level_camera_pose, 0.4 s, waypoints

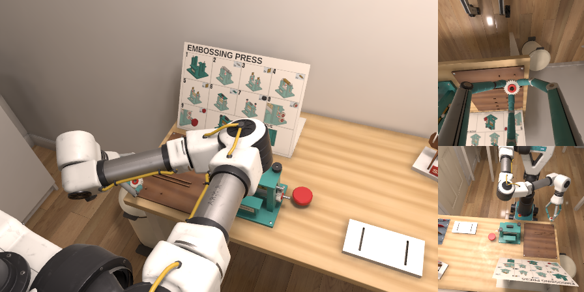R -317 846 624, 16 92 36, -55 -22 80, 27, tips 0 -18 197, 18 11 199, -17 11 199. Base. Camera 936, -7 75 66, 100 9 0
R421712406516592536445478580027t500500500i500500500m500500500 B500500500

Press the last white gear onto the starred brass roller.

R441690406502591542459463583047t500534485i451471471m548470471
